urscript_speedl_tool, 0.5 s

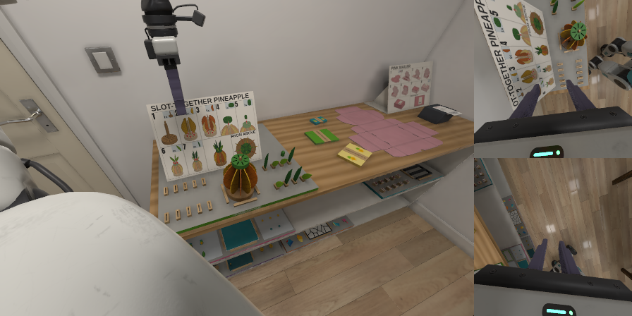R 597 220 40, 0 100 0, -13 0 -99, 30. L -167 213 473, 0 100 0, 30 0 -95, 70. Base. Head 38 42. Camera 546, 0 67 74, 100 0 0

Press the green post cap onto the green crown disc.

speedl(in_tool([0.000, -0.001, 0.000, 0.00, 0.00, 0.00]), a=5) # right
rq_move(196) # right
speedl(in_tool([-0.001, 0.000, 0.000, 0.00, 0.00, 0.00]), a=5) # left
rq_move(116) # left
set_base([0.067, 0.010, 0.631])
set_head([0.00, 0.00])
